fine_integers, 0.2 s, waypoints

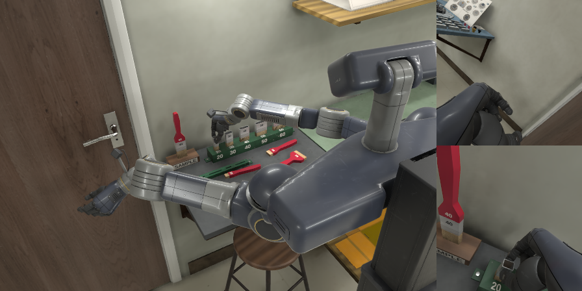R 714 83 90, 4 26 -96, 100 -6 3, 2, tips 15 35 123, 17 58 125, 6 45 63, -10 43 56, -22 42 51. L 575 606 120, 58 68 -44, 77 -63 5, 18, tips 15 -24 125, 16 -70 126, 6 -44 74, -10 -40 66, -21 -39 59. Base. Camera -401 527 959, 74 -30 -60, -42 -90 -7
71401,8252,9044,-21488,-20420,-3199,154,1531,3489,12331,1663,5807,12537,616,4479,6296,-987,4313,5632,-2185,4207,5103,57464,60594,12021,-21201,-10422,-13501,1766,1549,-2397,12468,1551,-6966,12569,627,-4358,7372,-990,-4041,6561,-2118,-3888,5931,0,0,0

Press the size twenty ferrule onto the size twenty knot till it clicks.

71194,8130,6656,-21556,-20338,-2828,0,1949,6608,10868,2242,2617,10829,588,4488,6355,-996,4329,5615,-2149,4211,5095,57627,60626,11931,-21212,-10419,-13471,1750,1562,-2384,12470,1543,-6945,12564,619,-4369,7393,-995,-4047,6549,-2084,-3890,5929,3,6,0
